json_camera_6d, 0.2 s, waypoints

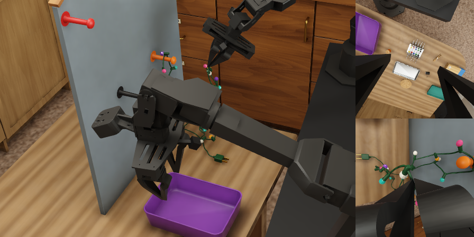R 88 -151 1606, -51 65 56, -85 -49 -21, 2. L -17 108 1032, 10 76 64, -30 63 -71, 66. Camera 1177, -8 -78 -62
{"right": {"position": [0.088, -0.151, 1.606], "rotation": [-0.135, 0.588, -0.797, -0.848, -0.485, -0.215], "gripper": 0.002}, "left": {"position": [-0.017, 0.108, 1.032], "rotation": [0.948, 0.123, -0.295, -0.304, 0.633, -0.712], "gripper": 0.066}}

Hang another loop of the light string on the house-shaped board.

{"right": {"position": [0.074, -0.197, 1.569], "rotation": [-0.330, 0.340, -0.880, -0.714, -0.700, -0.002], "gripper": 0.000}, "left": {"position": [-0.017, 0.109, 1.032], "rotation": [0.948, 0.125, -0.294, -0.304, 0.632, -0.712], "gripper": 0.066}}
